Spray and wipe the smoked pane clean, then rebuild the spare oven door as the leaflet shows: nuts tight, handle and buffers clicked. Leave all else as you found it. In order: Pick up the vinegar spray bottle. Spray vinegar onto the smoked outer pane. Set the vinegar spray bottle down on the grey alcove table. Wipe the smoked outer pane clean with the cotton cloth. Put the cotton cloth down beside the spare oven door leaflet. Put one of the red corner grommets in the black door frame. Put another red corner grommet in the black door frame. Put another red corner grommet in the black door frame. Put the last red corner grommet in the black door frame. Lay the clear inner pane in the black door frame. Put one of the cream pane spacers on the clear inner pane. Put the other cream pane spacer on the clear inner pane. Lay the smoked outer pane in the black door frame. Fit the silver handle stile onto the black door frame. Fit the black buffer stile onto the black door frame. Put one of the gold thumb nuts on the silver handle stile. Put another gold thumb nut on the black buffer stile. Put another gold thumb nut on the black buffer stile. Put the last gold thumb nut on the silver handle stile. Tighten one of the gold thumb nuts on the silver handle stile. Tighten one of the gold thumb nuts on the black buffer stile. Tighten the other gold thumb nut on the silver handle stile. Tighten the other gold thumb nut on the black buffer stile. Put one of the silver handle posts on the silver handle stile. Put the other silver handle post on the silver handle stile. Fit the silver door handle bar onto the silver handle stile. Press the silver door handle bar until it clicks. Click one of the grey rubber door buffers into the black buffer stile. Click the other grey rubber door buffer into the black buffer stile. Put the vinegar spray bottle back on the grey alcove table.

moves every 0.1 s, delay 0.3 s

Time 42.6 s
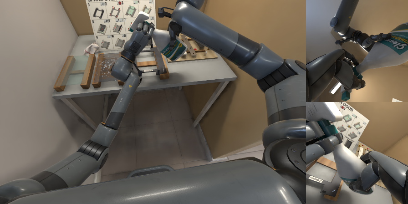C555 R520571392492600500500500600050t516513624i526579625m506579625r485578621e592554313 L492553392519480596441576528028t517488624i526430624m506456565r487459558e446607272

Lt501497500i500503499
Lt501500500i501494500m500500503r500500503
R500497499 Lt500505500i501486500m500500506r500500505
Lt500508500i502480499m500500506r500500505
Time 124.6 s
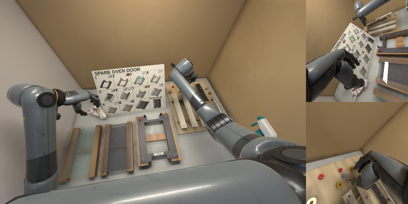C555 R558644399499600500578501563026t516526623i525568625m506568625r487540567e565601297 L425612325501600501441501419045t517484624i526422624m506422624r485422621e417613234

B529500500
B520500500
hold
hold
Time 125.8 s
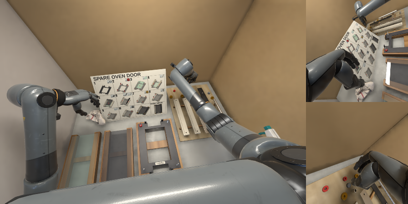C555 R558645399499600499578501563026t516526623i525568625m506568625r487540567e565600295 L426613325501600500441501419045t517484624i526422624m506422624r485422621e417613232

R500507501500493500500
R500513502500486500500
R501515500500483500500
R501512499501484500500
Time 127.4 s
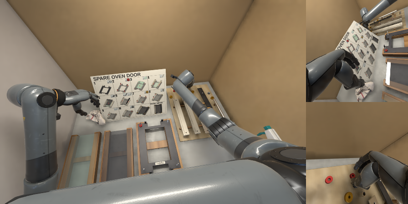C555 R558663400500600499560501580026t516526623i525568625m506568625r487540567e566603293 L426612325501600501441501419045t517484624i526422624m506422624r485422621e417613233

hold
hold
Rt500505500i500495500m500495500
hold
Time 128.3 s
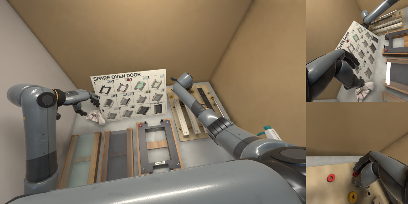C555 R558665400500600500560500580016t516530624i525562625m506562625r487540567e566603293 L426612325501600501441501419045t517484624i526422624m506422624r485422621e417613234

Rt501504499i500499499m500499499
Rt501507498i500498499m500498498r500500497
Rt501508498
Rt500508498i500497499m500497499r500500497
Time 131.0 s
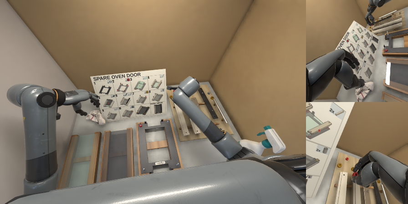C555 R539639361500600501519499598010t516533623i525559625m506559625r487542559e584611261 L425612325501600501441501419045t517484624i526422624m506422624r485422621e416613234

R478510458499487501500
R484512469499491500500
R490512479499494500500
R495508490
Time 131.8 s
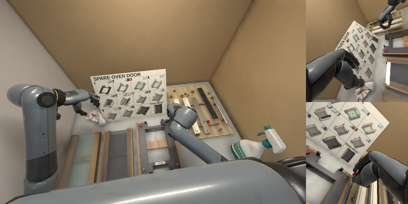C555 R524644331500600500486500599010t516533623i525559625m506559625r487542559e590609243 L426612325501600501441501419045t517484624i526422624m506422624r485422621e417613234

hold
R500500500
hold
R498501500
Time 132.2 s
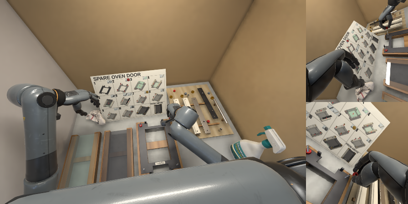C555 R524644331499600500486500599010t516533623i525559625m506559625r487542559e590609243 L425612325501600501441501419045t517484624i526422624m506422624r485422621e416613234

R496502500
R495503499
R495503499
R496502500
R497502500
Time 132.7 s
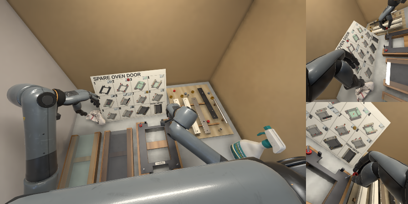C555 R523645331499600500486500599010t516533623i525559625m506559625r487542559e589610243 L425612325501600501441501419045t517484624i526422624m506422624r485422621e416613234

R497503500
R498504500
R499504500
R500504499
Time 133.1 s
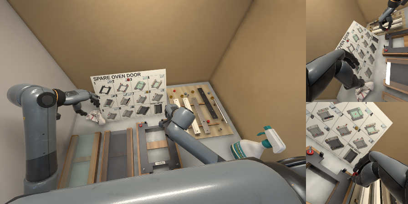C555 R521646331499600500486500599010t516533623i525559625m506559625r487542559e588610243 L425612325501600501441501419045t517484624i526422624m506422624r485422621e417613234

R500503499
R500503500
R500503500
R500503500
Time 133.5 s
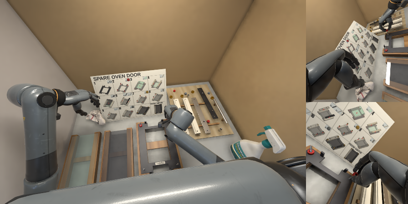C555 R521648331499600500486500599010t516533623i525559625m506559625r487542559e588610243 L426612325501600501441501419045t517484624i526422624m506422624r485422621e417613234

R500502500
hold
hold
R500506500
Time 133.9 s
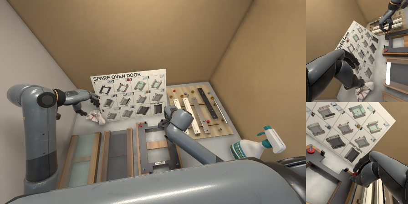C555 R520649331499600500486500599010t516533623i525559625m506559625r487542559e588610243 L426612325501600501441501419045t517484624i526422624m506422624r485422621e417613234

R500513500
R500516500
R500515500e502499500
R500513499
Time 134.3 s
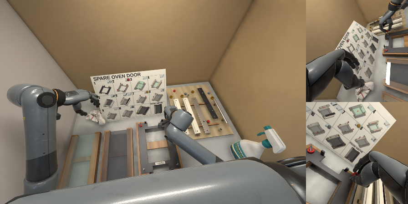C555 R520651331499600500486500599010t516533623i525559625m506559625r487542559e588610242 L425612325501600501441501419045t517484624i526422624m506422624r485422621e417613234

R500509500
R500505500
hold
hold
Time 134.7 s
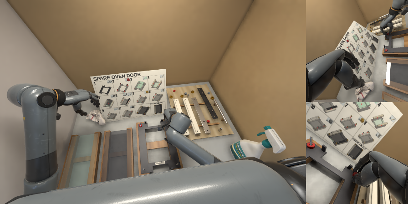C555 R520657330499600499486500599010t516533623i525559625m506559625r487542559e588610242 L425612325501600501441501419045t517484624i526422624m506422624r485422621e416613234

hold
Rt500503499i500498499m500498499
Rt499500500i500499500m500499500
Rt500499500i500501500m500501500
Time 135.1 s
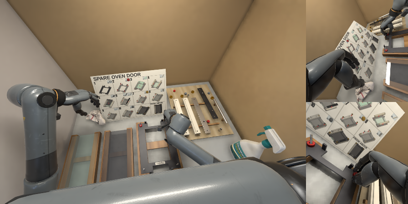C555 R520658331499600500486500599010t516533623i525559625m506559625r487542559e588610242 L425612325501600501441501419045t517484624i526422624m506422624r485422621e417613234

Rt500499500i500502500m500502500
Rt501498500i500503500m500503500
Rt500497500i500504500m500503500
Rt500494500i501507500m500507500r500499503
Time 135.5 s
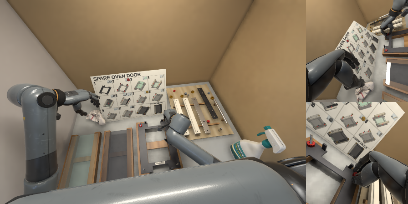C555 R520658331499600500486500599013t516531624i525560625m506560625r487542559e588610242 L426612325501600501441501419045t517484624i526422624m506422624r485422621e417613234

Rt500496500r500499505
Rr500499505
Rr500499505
hold
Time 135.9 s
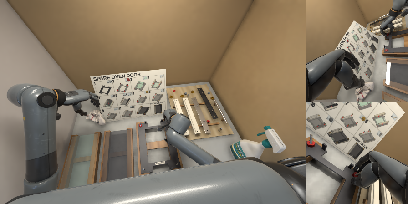C555 R520658331499600500486500599024t516526624i525567625m506567625r487541561e588610242 L426612325501600501441501419045t517484624i526422624m506422624r485422621e417613234

hold
R500494500r500500501
R500483500
R501469501
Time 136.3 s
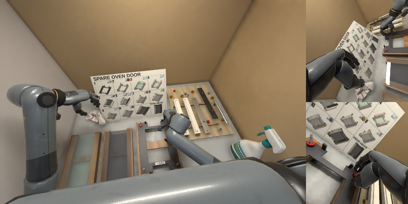C555 R520658331499600500486500599026t516525624i525568625m506568625r487540566e588610242 L425612325501600501441501419045t517484624i526422624m506422624r485422621e417613234

R501456504
R505460518500498500500
R511479541500495500500
R516495557500493499500
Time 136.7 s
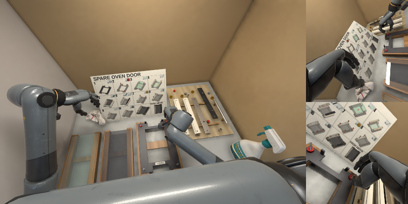C555 R521646331499600500486500599026t516525624i525568625m506568625r487540566e588610244 L425612325501600501441501419045t517484624i526422624m506422624r485422621e416613234

R519499563500493500500e506491546
R519499562500493500500
R518498561501493500500
R518498561501493500500
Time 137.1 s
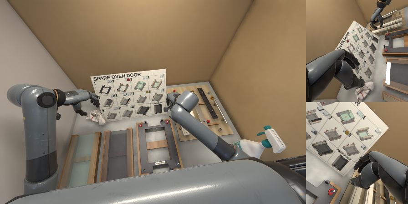C555 R527640353500600499477501597026t516525624i525568625m506568625r487540566e590608261 L425612325501600501441501419045t517484624i526422624m506422624r485422621e417613233

R518499561501493500500
R517506557501494501500
R515517550501495501500
R512523538501496500500
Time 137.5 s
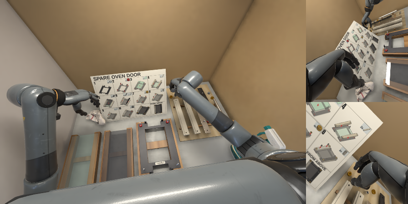C555 R534640380500600499466501594026t516525624i525568625m506568625r487540566e589601281 L426612325501600501441501419045t517484624i526422624m506422624r485422621e417613234

R508523524
R504517512
R501509504
hold
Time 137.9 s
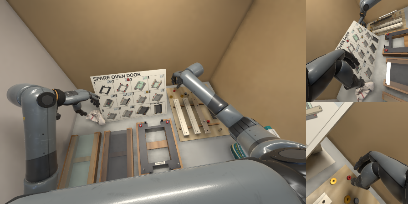C555 R539648397500600499460501592026t516525624i525568625m506568625r487540566e583597292 L425612325501600501441501419045t517484624i526422624m506422624r485422621e416613233

hold
hold
R500513501500499500500
R499525502
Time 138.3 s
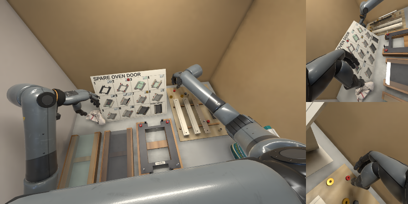C555 R540650399500600500460500592026t516525624i525568625m506568625r487540566e582597293 L425612325501600501441501419045t517484624i526422624m506422624r485422621e416613234

R499528502
R499525502
R500520501
R500513500
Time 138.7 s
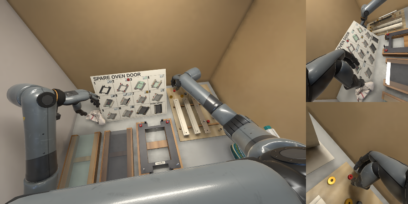C555 R539659399500600500460500591026t516525624i525568625m506568625r487540566e579598294 L425612325501600501441501419045t517484624i526422624m506422624r485422621e416613234

R500507499
hold
hold
Rt501505500i500495500m500494500
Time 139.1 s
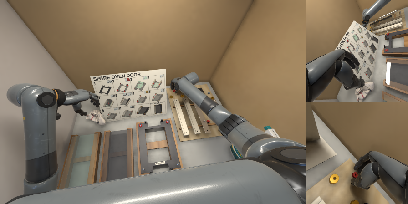C555 R539665400500600500459500591026t516525624i525568625m506568625r487540566e576599294 L425612325501600501441501419045t517484624i526422624m506422624r485422621e416613234

hold
Rt501505500i500495500m500494500
Rt500505500i500495500m500494500
Rt500505500i500495500m500494500
Rt500506500i500495500m500494500
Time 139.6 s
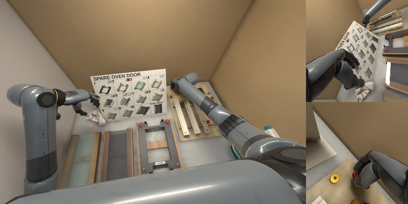C555 R539665399500600500460500591018t517528624i525564625m506563625r487540566e576599295 L425612325501600501441501419045t517484624i526422624m506422624r485422621e416613234

Rt500502500i499494500m500499500
Rt500505499i500498500m500498499
Rt501509497i500497498m500496497r500500498
Ri500498498m500496498r500500497
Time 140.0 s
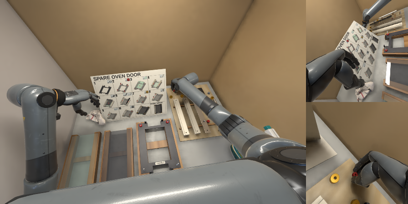C555 R539665399500600500460500591011t517530625i525559625m506558626r487540566e576599295 L426612325501600501441501419045t517484624i526422624m506422624r485422621e417613234

Rt501510497i500496498m500495498
Rt501509498r500500497
hold
Ri500495499r500500497
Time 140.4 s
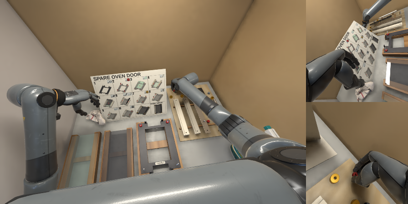C555 R539665399500600500460500591010t517532624i525559625m506557625r487540564e576599294 L426612325501600501441501419045t517484624i526422624m506422624r485422621e416613234

hold
hold
Rm500496499r500501498
hold
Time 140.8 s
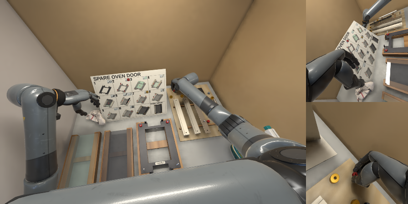C555 R539665399500600500460500591010t517532624i525559625m506557625r487540561e576599295 L426612325501600501441501419045t517484624i526422624m506422624r485422621e417613234

hold
R501489500
R501475500
R500458500
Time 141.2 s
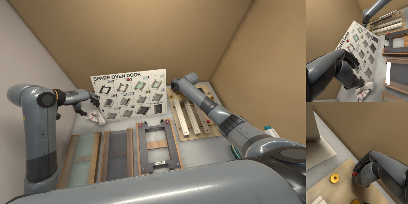C555 R539665399500600500460500591010t517532624i525559625m506557625r487541559e576599294 L426612325501600501441501419045t517484624i526422624m506422624r485422621e417613234

R500448500
R500453500
R500467500
R499483500
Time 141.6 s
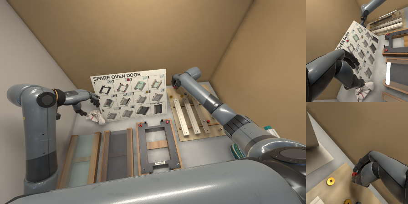C555 R539649399500600500460500592009t517532624i525559625m506557625r487541559e582597294 L425612325501600501441501419045t517484624i526422624m506422624r485422621e416613234

R500494501
hold
hold
hold
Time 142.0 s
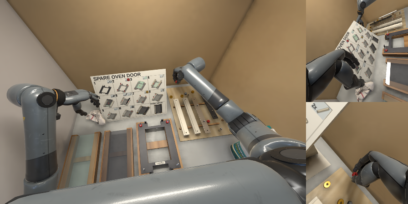C555 R539640399500600500460500592009t517532624i525559625m506557625r487541559e584595294 L426612325501600501441501419045t517484624i526422624m506422624r485422621e416613234

B492500500
B478500500
B464500500
B453500500
B446500500
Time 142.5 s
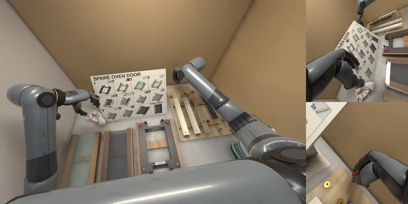C555 R540641398500600499460501591009t517532624i525559625m506557625r487541559e584595291 L426613324501600500441501419045t517484624i526422624m506422624r485422621e417613230

B442500500
B444500500
B450500500
B460500500
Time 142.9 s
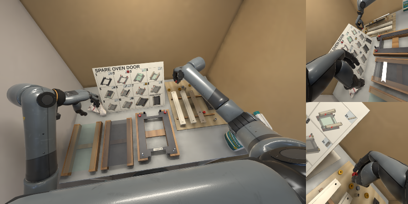C555 R539640399500600500460500591009t517532624i525559625m506557625r487541559e584595292 L425612325501600501441501419045t517484624i526422624m506422624r485422621e417613231

B473500500
B488500500
hold
hold
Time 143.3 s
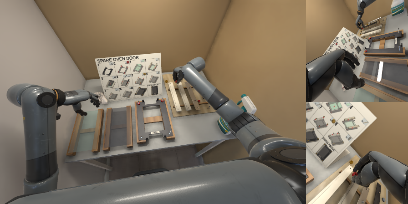C554 R539639400500600500460500591009t517532624i525559625m506557625r487541559e584595295 L425612325501600501441501419045t517484624i526422624m506422624r485422621e416613234

hold
hold
hold
hold
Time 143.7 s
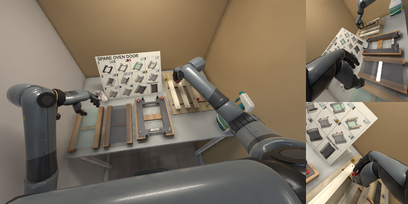C555 R540640399500600500460500591009t517532624i525559625m506557625r487541559e584595293 L426613325501600501441501419045t517484624i526422624m506422624r485422621e417613233

hold
hold
hold
R494499490
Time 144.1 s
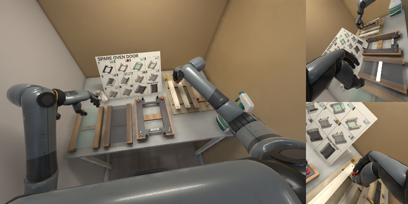C555 R539640399500600500460500591009t517532624i525559625m506557625r487541559e584595295 L425612325501600501441501419045t517484624i526422624m506422624r485422621e416613234

R487499478
R478500465
R471500455
R467500449
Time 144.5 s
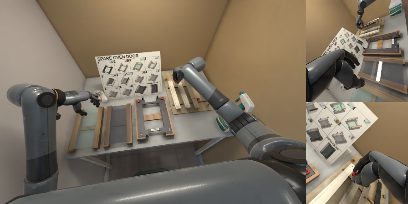C555 R538640396500600500460500591009t517532624i525559625m506557625r487541559e585597291 L425612325501600501441501419045t517484624i526422624m506422624r485422621e416613234

R465499447
R465500446
R465500445
R465500446
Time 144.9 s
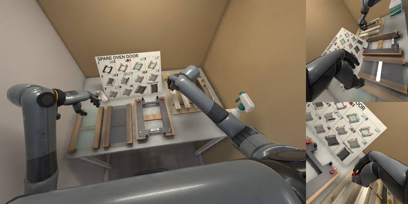C555 R525640376500600501460499592009t517532624i525559625m506557625r487541559e586604279 L425612325501600501441501419045t517484624i526422624m506422624r485422621e416613234

R464500446
R464500446
R465500446
R466500446499500500500
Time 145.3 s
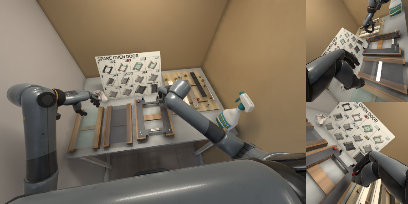C555 R510639353500600501460499592009t517532624i525559625m506557625r487541559e583610267 L425612325501600501441501419045t517484624i526422624m506422624r485422621e416613234

R466501447e487508481
R470505454e488506484
R475510462e490505485
R481512472e493503488
